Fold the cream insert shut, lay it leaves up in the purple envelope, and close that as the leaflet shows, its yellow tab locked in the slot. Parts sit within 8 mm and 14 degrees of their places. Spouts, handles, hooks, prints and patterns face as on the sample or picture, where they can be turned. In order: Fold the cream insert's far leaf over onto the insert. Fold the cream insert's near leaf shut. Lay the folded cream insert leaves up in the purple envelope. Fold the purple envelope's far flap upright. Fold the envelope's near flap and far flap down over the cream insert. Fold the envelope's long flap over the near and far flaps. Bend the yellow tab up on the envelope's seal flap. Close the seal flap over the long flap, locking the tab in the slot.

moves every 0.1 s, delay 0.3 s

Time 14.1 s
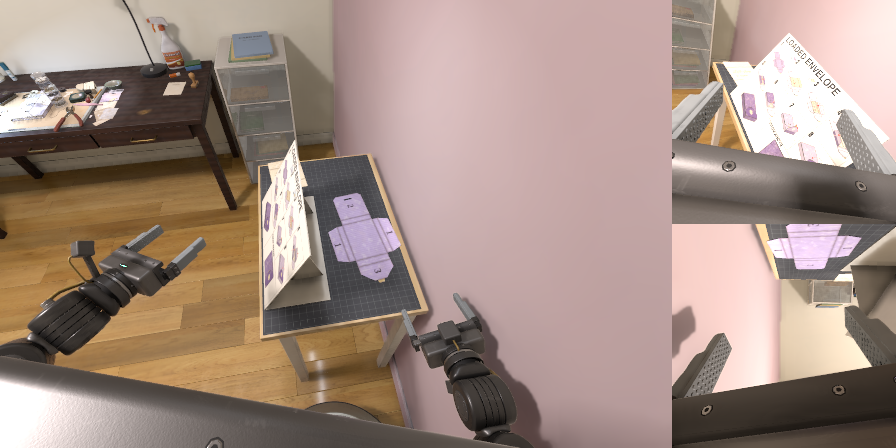C553 R554661314489539591405523479110e579637189 L422625338541520589591484462110e391629217

hold
R497500500 L501502500499500500500
R493501499499499500500 L502506499498499501500
R484502498496497500500 L505514498496497501500
R474503496494495499500 L508522497493496502500
R465504495492494499500 L512530496490494502500
R459505494491493499500 L513536495488493503500
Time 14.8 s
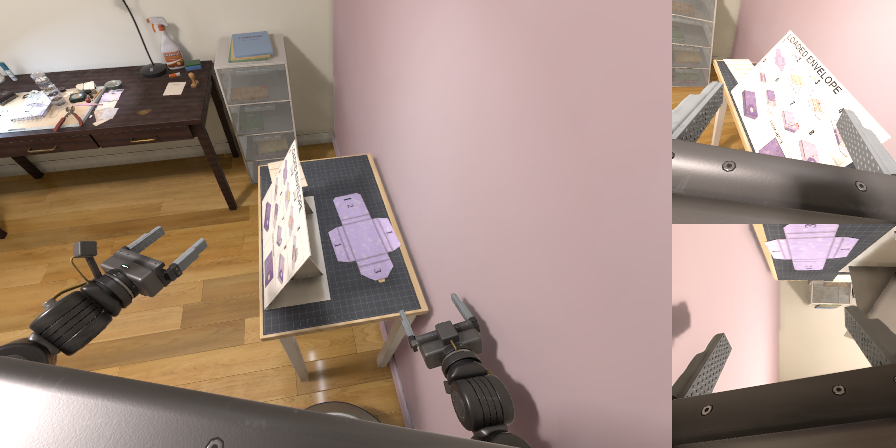C553 R553662314488540591405523478110e578637189 L422626338541521589591484462110e391629217

R455505494490493499500 L514540494487492503500
R453505493490492499500 L514541494487493504500
R455505494490493499500 L514540494487493503500
R456505494490493500500 L514540494487492503500
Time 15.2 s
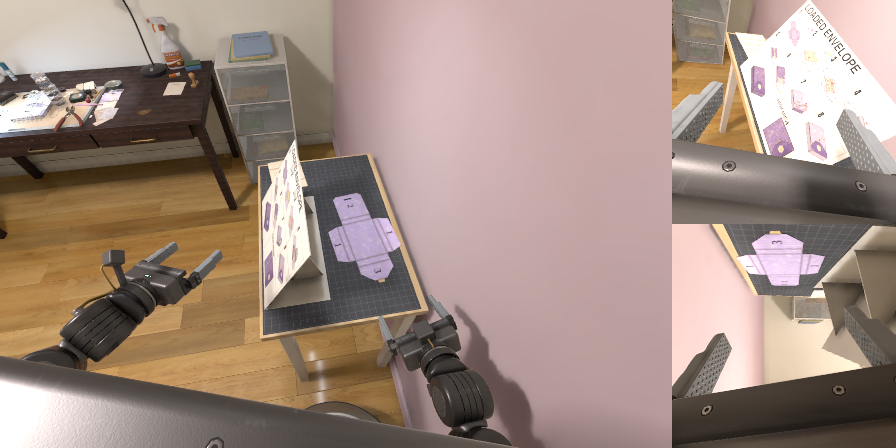C553 R539663312481550585408521467110e571639191 L427639337532535588595483473110e399632215

R463504495492494500500 L514540495487492503500
R474503496494495500500 L514539495487492504500
R487502498 L512531496489494503500
R495501499498499500500 L509522496492496502500e533505502
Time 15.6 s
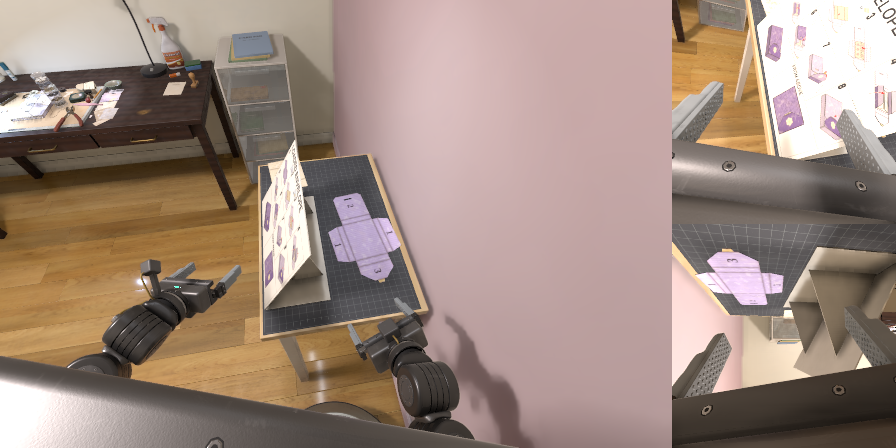C553 R521665310474561575412516456110e557640194 L432655334521551583598483486110e413637214

L504512497496498501500
L501505499
L499501500
hold
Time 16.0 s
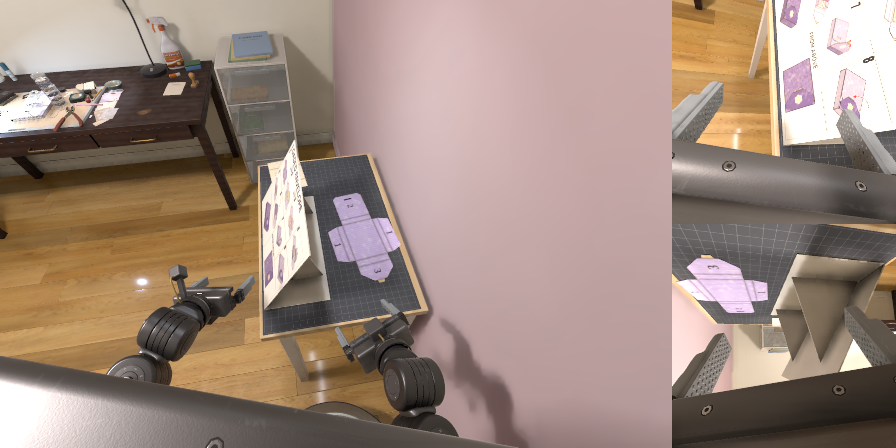C553 R515666309471564571413514452110e551640196 L436666333513563577599486495110e429640215

hold
hold
hold
B500500502
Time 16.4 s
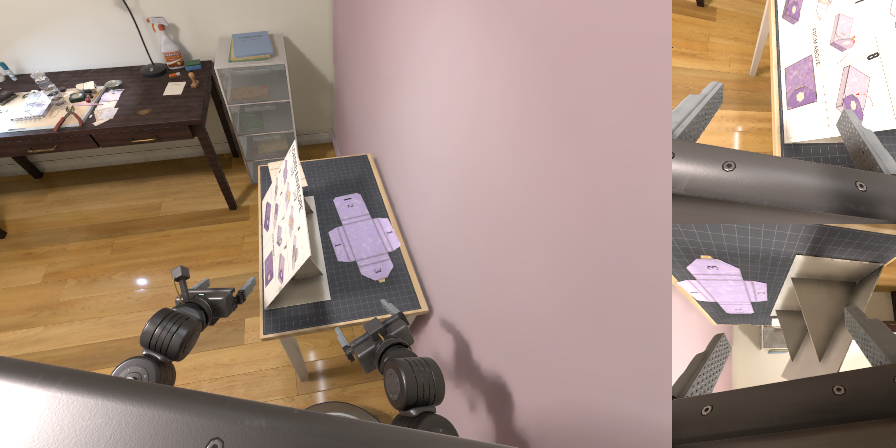C553 R516666309472564571413515452110e551640196 L437667332513563577599486495110e432640215

B500500506
B500500513
B500500520
B501500526
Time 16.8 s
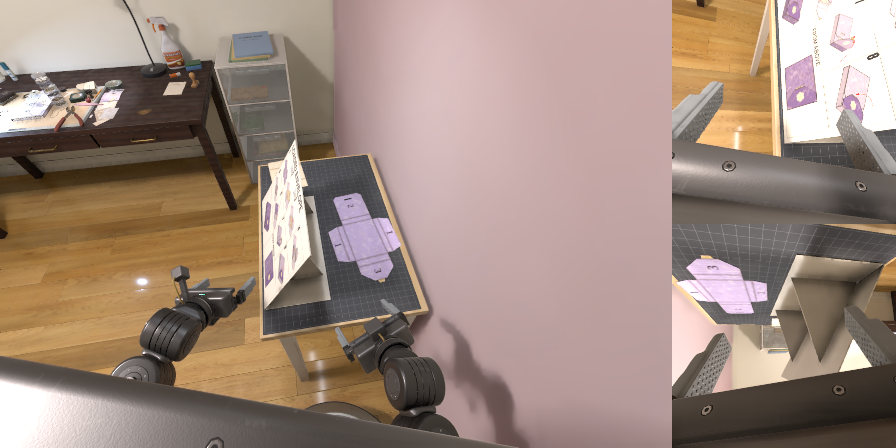C553 R516666309472564571413514452110e551640196 L436667332513563577599486495110e431640215

R499499500 B501500532
B501500539
B501500545
L499500499 B501500550
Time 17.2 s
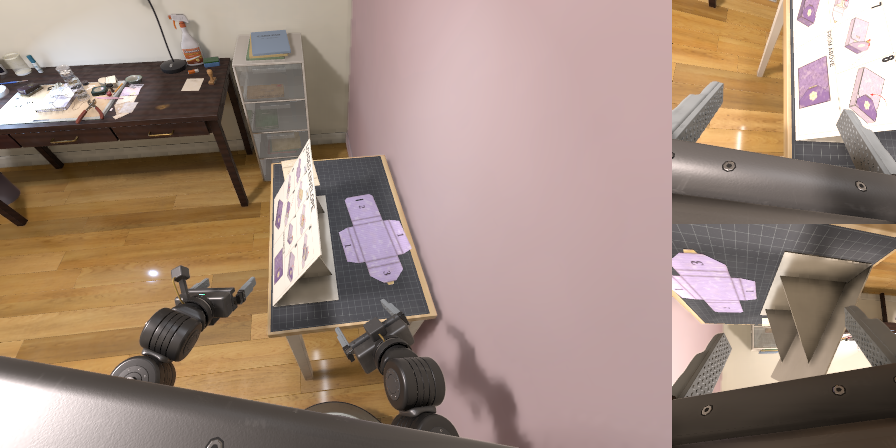C553 R516666309472564571413514452110e551640196 L436667332513563577599486495110e431640215

R500500500 B501500555
B501500561
L500500500500499500500 B501500566
L500500500 B501500571
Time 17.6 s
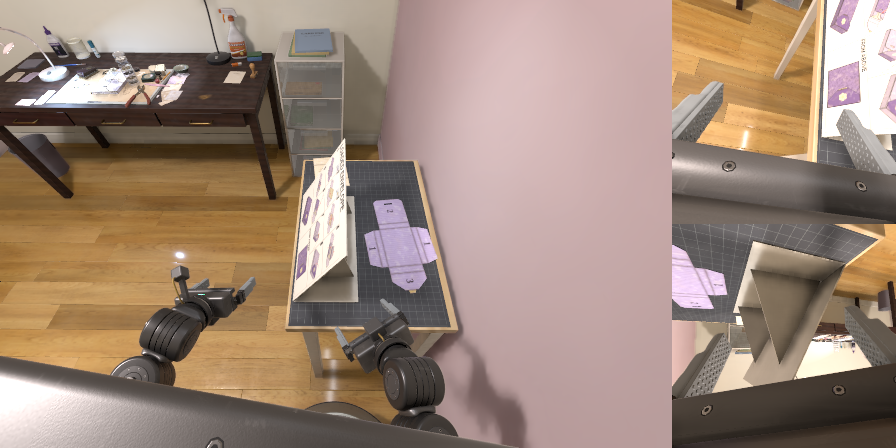C553 R515666309472564571413515452110e550640195 L436667332513563577599486495110e431640216

B502500574
R499500500 B502500577
B502500581
L499500500 B501500584
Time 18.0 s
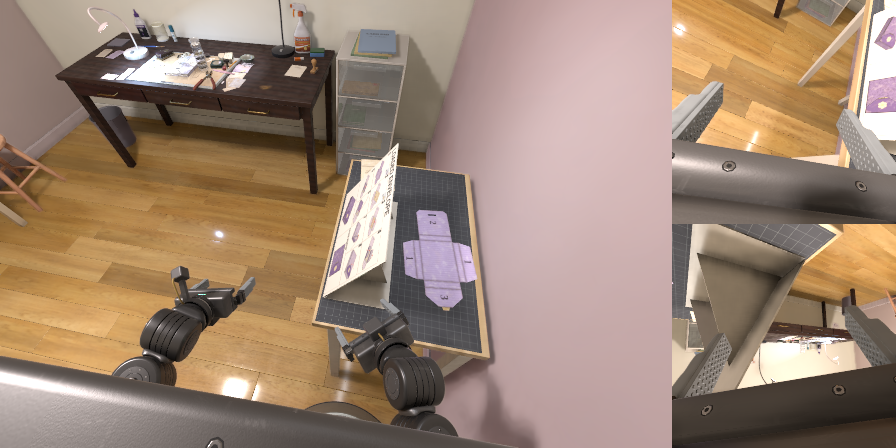C553 R515666309472564571413514452110e550640194 L436667332512563577599486496110e432640216

B502500585
B502500587
B502500589
R500500500500499500500 B501500591
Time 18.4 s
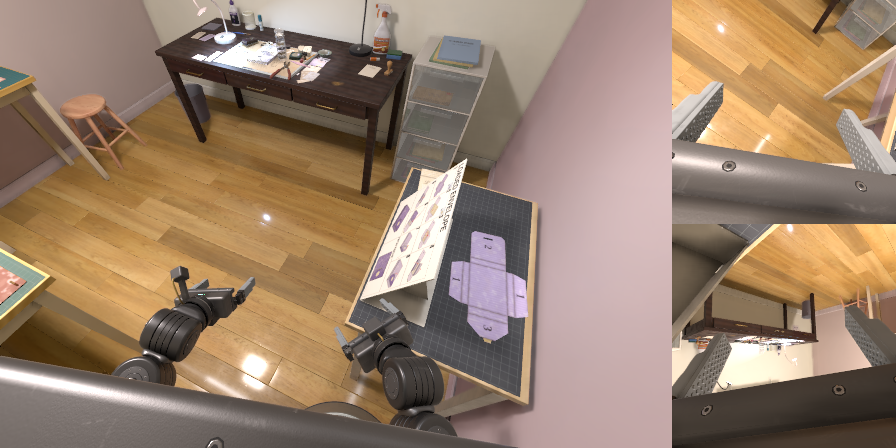C553 R515666309472564571413514452110e550640194 L436667332512563577599486496110e432640216

B502500591
B502500591
B502500591
B502500589
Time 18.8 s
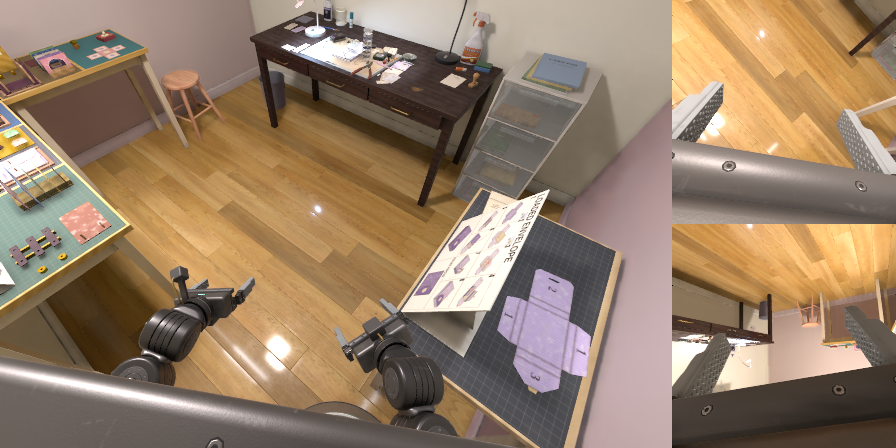C553 R515666309471564571414514452110e550640194 L436667332512563577599486496110e431640216

B502500588
B502500586
B501500583
B501500580
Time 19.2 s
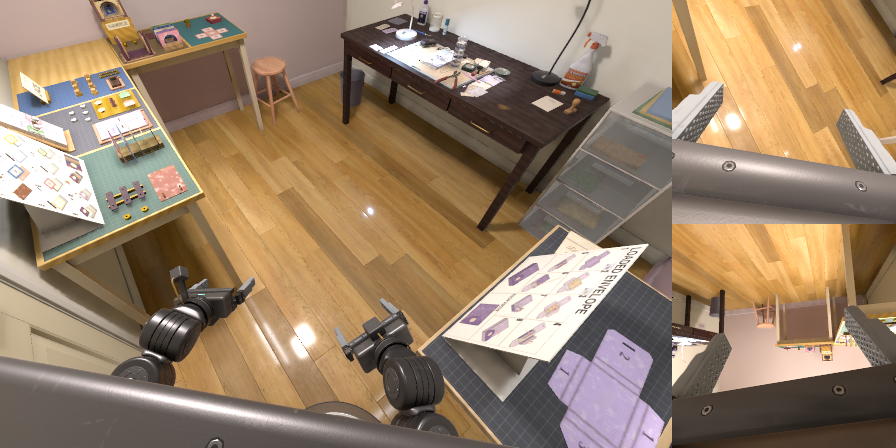C553 R515666309471564571414515452110e551640194 L436667332512563577599486496110e432640216

R501500500 B501500577
B502500574
L501500500 B502500569
B502500563
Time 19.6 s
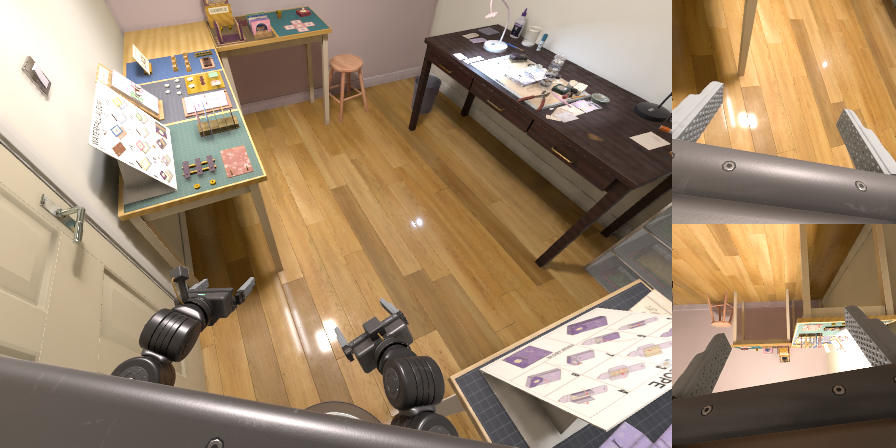C553 R515666309471564571414515452110e551640194 L436667332512563577599486496110e432640216

B501500559
B501500554
B501500549
B501500543
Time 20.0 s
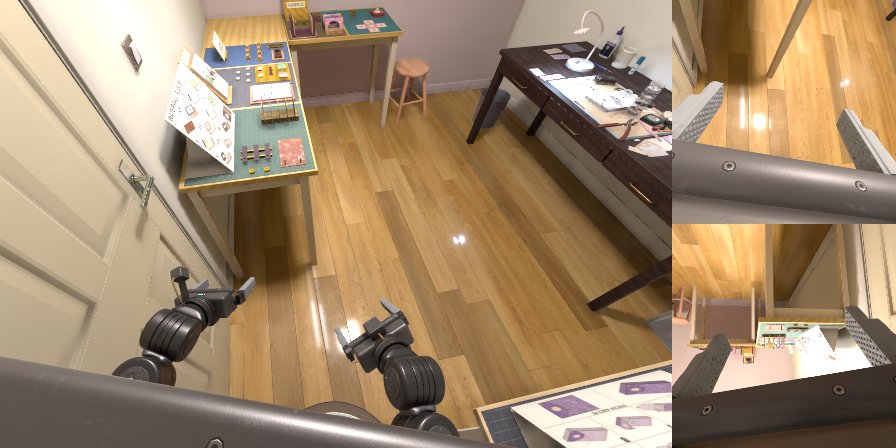C553 R515666309471564571414515452110e551640195 L436667332512563577599486496110e432640215

R501500500 L501500501 B501500537
B501500531
R501500500500501500500 B501500524
B500500517
